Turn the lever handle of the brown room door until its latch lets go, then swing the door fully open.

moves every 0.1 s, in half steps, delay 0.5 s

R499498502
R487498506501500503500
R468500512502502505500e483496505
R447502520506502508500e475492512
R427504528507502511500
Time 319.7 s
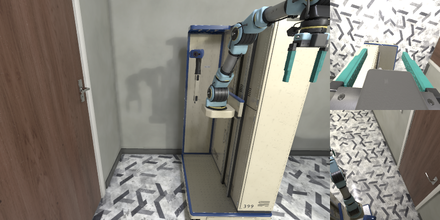C519 R613525393500600500400500499080e596480480

R412504535508502513500
R399504541509502516500
R393506541509504516500
R394504544508504513500
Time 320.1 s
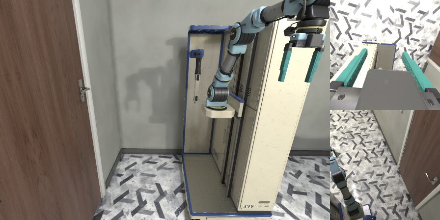C519 R608526395497600501400497500080e595479481

R394506544508502513500
R394506544508500513500
R396506542506500513500
R396506544504502512500
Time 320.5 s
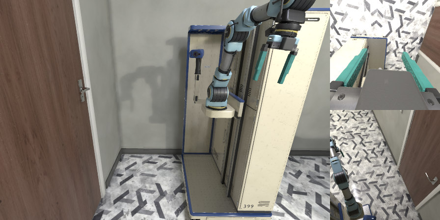C519 R589527403487599508401487500080e590476486

R396506544505502510500
R396508544505500510500
R398508545505500510500
R398508545505498510500
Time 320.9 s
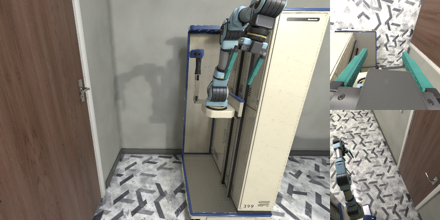C519 R565529412478596514403477501080e585473492

R398508545503498510500
R400508546501500509500
R400508546502500507500
R398510545502498507500
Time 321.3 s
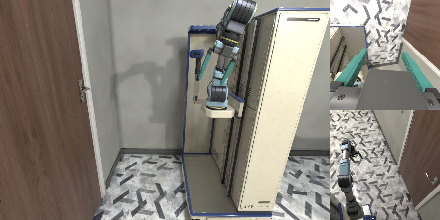C519 R542531422470594517405470500080e582471498

R397510547501498509500
R399510547501498509500
R401510548501498509500
R401510548502498507500
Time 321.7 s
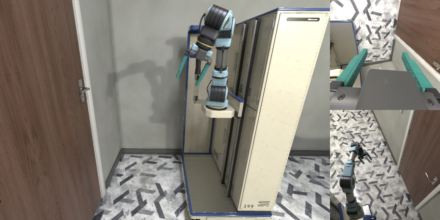C519 R520533432465592519407464499080e578470502

R401510548499498508500
R401510548499498508500
R401510548499498508500
R401512548499496508500
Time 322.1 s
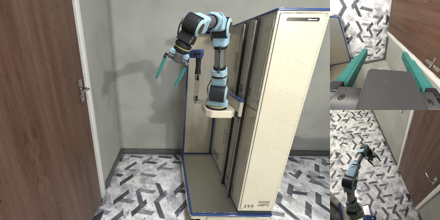C519 R498535442460589520409459497080e574470504

R402512551499496510500
R402512551501498511500
R402512551501498511500
R400514550498498512500
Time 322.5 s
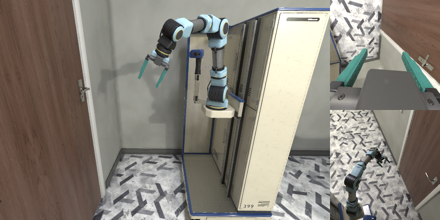C519 R476538453455587520411455496080e569471503

R401514553498498512500
R403514553500498513500
R403512553499498515500
R404512551499498516500
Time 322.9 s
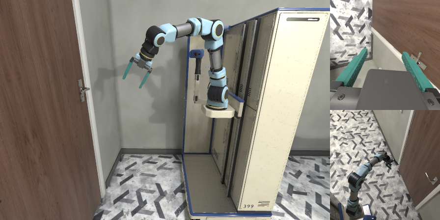C519 R454541464449584519414449494080e562474502

R404514551500500517500
R403514553500500517500
R401514554500500519500
R403514555499500521500
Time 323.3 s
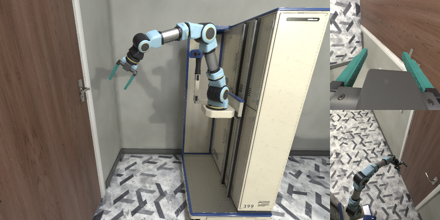C519 R432544475442579518419442493080e552477501

R410514551501500522500
R418510546501500522500
R432508538500500519500
R450506529499500515500
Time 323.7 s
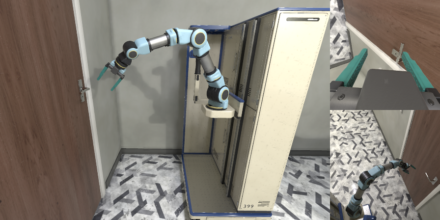C519 R411548487433572518426433493080e540483500

R471502517501500509500
R490500505501500504500
hold
hold
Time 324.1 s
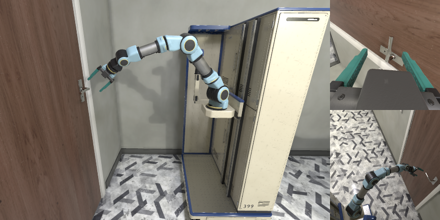C519 R392551498423561518437423492080e529491500

R502496501
hold
hold
R502496501
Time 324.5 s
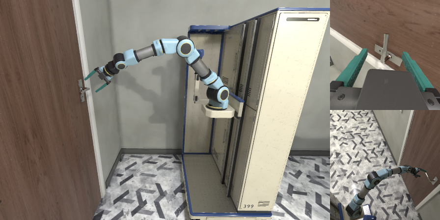C519 R386552501420557518441420492080e524495500

hold
hold
R497500503500500500484
R478514509
R452530515500502500473
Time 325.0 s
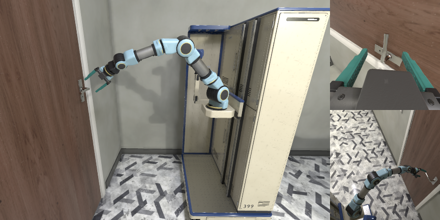C519 R386552501420557518441420492080e525494500

R431546523
R422550524500500500472
R433544521
R453532513
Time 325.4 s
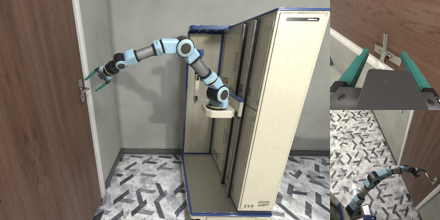C519 R385552501420557518441419492069e524494500

R477514505
hold
R500496500
R502498501499500502472
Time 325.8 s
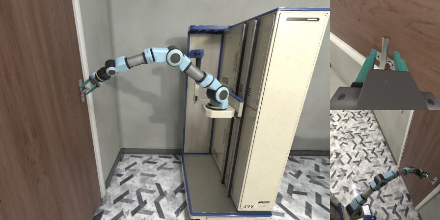C519 R370562506420557519440420493034e511507503

hold
hold
hold
hold
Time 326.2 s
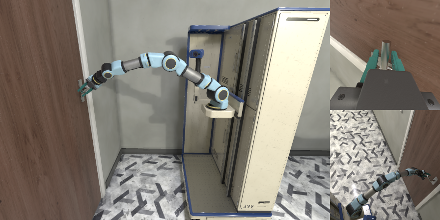C519 R366566507420557519441420492028e505515505

hold
R499502502511500499500
R499508504519500500500
R501514504525500500500
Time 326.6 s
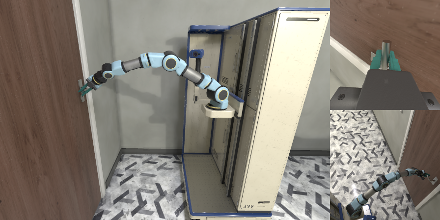C519 R366566507420557519441419493016e505514505

R500516506530500500500
R499518508534500501500
R499518510532500500500
R501516511532500498500
R500516513532500498500
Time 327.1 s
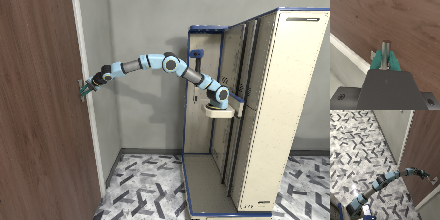C519 R366567508420555524441420486016e505516503

R499516515534500499500
R499516515532500498500
R499512515528500499500
R502510511523500500500
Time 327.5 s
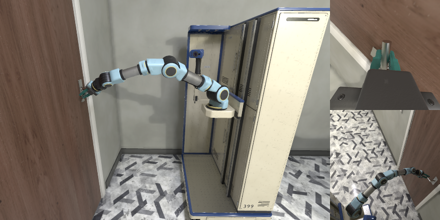C519 R366571509419547536442425467016e505522494

R512506508515502499500
R527502503505504498500
R542500500501506498500
R558500497501510498500
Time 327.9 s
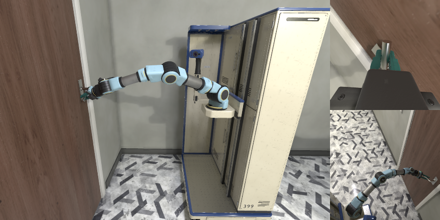C519 R366575512419537546442435451016e505529487

R570498493494512498500
R581494486487514500500
R589492480481516500500
R591488475474516502500
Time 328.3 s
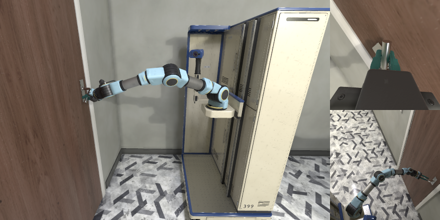C519 R369576513420533551441439447016e507532482

R584486472472514503500
R578484472470514502500
R571484472469512504500
R574482471469512504500
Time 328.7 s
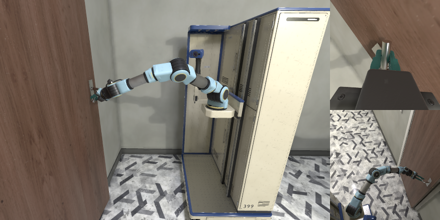C519 R385575510425536555437435457016e517524473

R577482467470514507500e563454494
R579482466472514507500
R585484462475516506500
R588486459479516505500
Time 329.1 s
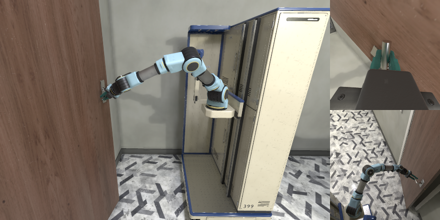C519 R403571504430546554436426480016e530511469

R591490457486516504500
R590494455490516503500
R581496456495516502500
R569496460496514501500
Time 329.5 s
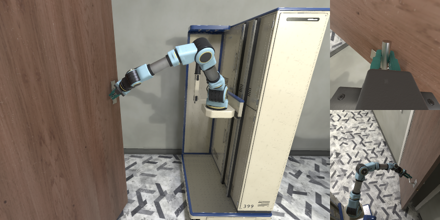C519 R419568497432553551440420504016e544500468

R551496469496510501500
R537498479497506501500
R518498489
hold
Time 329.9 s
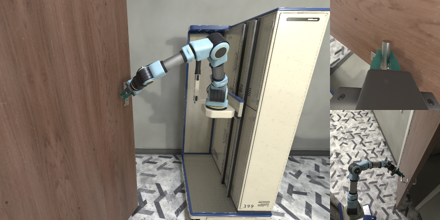C519 R439566487437556554444419519016e560495465

hold
R500496500498500499531
hold
R503496497
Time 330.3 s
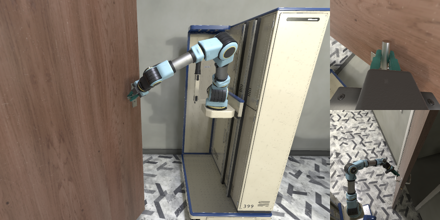C519 R449565481441557558446419524016e568495463

R507494498
R526486505496502499500
R547476516493506495500
R566472536484514492500
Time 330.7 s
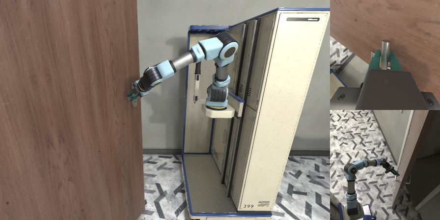C519 R449565480441557558446419525024e568495463

R572474555476520490500
R564482571473520486500
R555492580473520486500
R545498585471522486500
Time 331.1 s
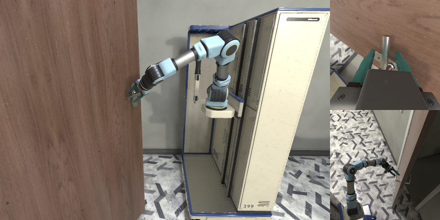C519 R454563481442559557446420527047e570493465

R536502586471520486500
R527506588471518486500
R519510587471518486497
R510510582469516487500
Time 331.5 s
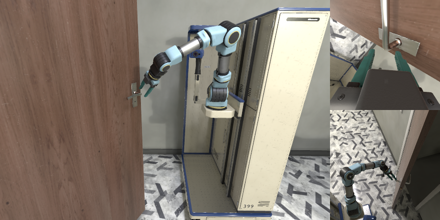C519 R468558494455572552445431547047e576480481

R500510574469514487489
R491510569469514487500
R483512562469514487488
R473510552466512488500
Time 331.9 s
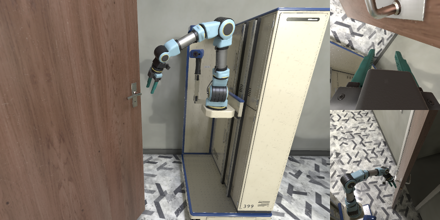C519 R475560512470586540447450569047e576471502

R468508544466510488485
R461504533466508488500
R455502520465508490492
R449500508465508490500
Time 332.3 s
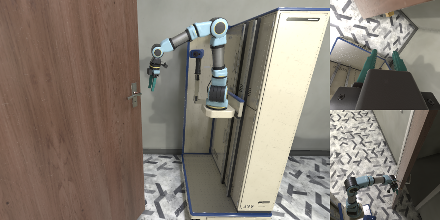C519 R474562528482596521452473584031e571469513

R446496496465506490495
R441490486465504490500
R439486475465504492500
R439482462465504492500
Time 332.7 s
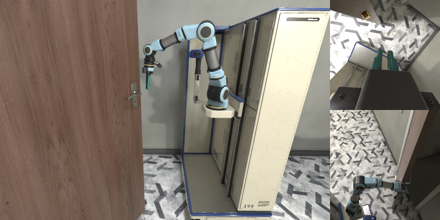C519 R467564537493600497458500591007e556473512

R440476454463504491500
R443470444462502493500
R448466437462502493500
R452460430462502493500e456540518
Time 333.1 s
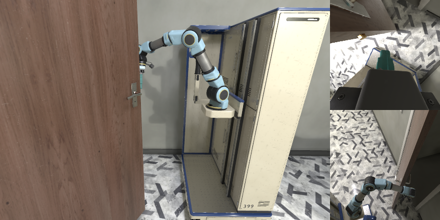C519 R454563535500596471463526589000e537481515

R458454426463502496500e463536515
R467448423463500496500e474528514
R478444423463500496500
R488448432465500496500
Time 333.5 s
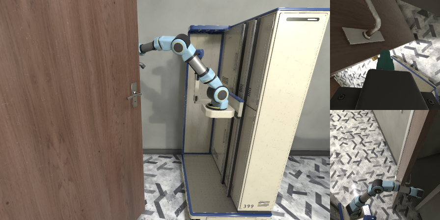C519 R441558524504584446467552579000e522491522

R496454446472500496500
R499472472485500499500
hold
R501498498
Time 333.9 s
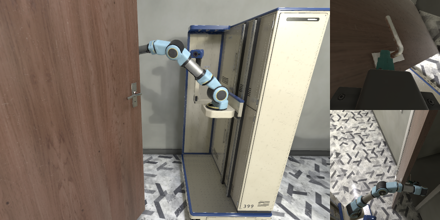C519 R433548508507567426470572562000e513499526

hold
hold
hold
R502500501
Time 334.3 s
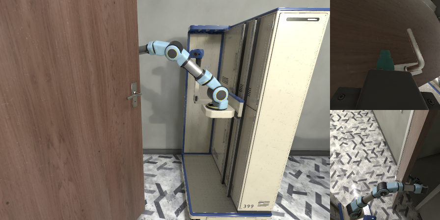C519 R431540499508554416471582550000e512500527

hold
R502500501
hold
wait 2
R505498498
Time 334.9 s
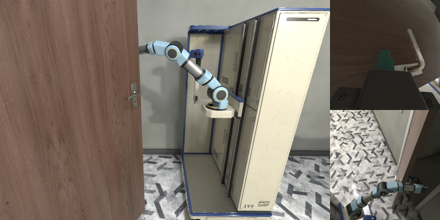C519 R431541499508554416471582550000e512500527

R511498493
R518498489
R525498490498500499500
R533498484
R541498480501498498500
R554498472499494496500
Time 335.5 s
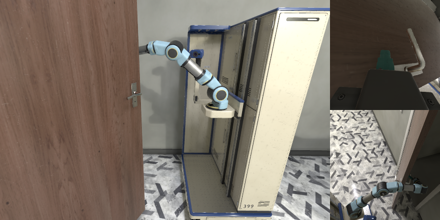C519 R432541498508554416471582550000e513500526

R562498467
R571498459499496497500e552460473
R580498454499494496500
R582498448499492496500
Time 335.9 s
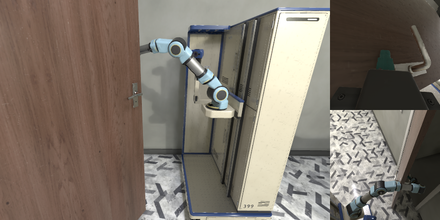C519 R437541495508553416472582549000e517495524

R583498444499494496500
R582498440499494496500
R581498437498494495500
R577496436498494495500
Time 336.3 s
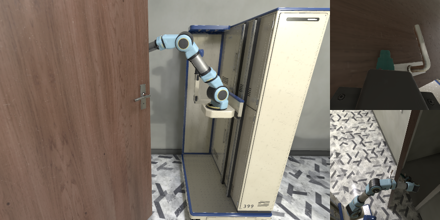C519 R451541487512552416472583548000e527487520

R574496434
R573498430499496497500
R572498427499494496500
R568498426
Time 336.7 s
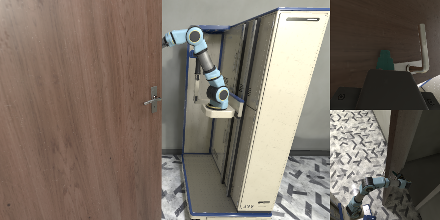C519 R469541474517551416473585546000e541479517

R564498425499496497500
R563498422499496497500
R560498419499496497500
R558498418499496497500
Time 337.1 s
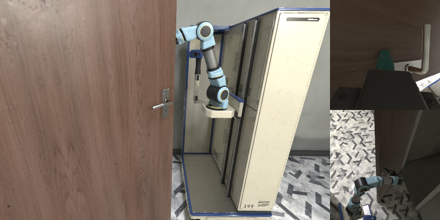C519 R485541459521550416473586544000e553473516

R554498417
R550498416499498497500
R549498413
R548498411499498497500
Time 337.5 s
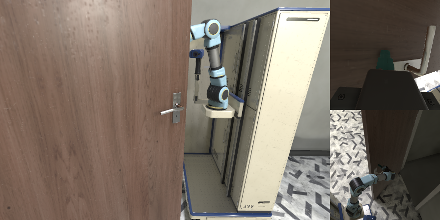C519 R499541442524549416474586543000e561471516

R544498409
R540498408
R537498407500498500500
R535498406498498499500e497514453
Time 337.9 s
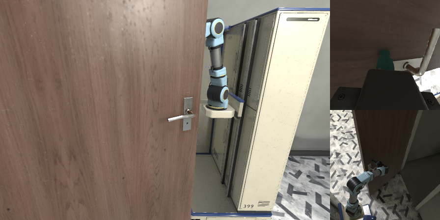C519 R510541424527548417474587542000e565470513

R530500407
R528498406
R524498407
R521498410
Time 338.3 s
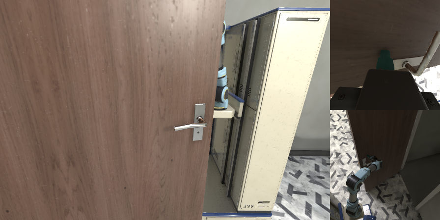C519 R519541403528548417475587542000e566471508

R517498413
R514498418
R509498425
R508498429
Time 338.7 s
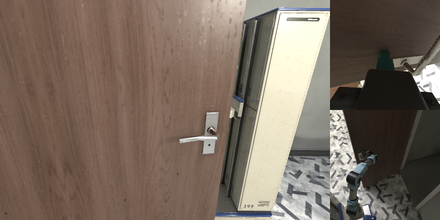C519 R526541383529548417475588541000e565475497

R506498434
R506498441
R504498444
R501496449
